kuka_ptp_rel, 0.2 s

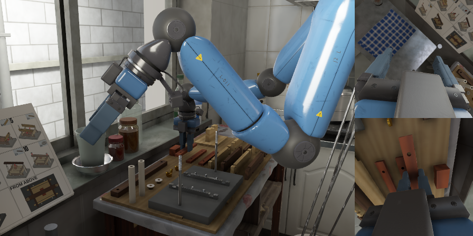R joints 1 28 58 0 -86 -89, 594 -221 62, 0 0 -100, 100 -5 0, 21. L joints 31 8 131 -1 -99 0, 475 464 335, 55 34 -76, 53 -85 0, 94. Torso joints 800. Base. Camera 97 915 496, 41 -88 -24, -90 -43 1

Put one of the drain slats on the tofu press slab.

R: PTP_REL {A1 -4.99, A2 -4.05, A3 8.91, A4 0.06, A5 -4.87, A6 5.01}
R: GRIP(0.5)
L: PTP_REL {A1 -0.20, A2 0.01, A3 -0.17, A4 -0.16, A5 0.13, A6 0.10}
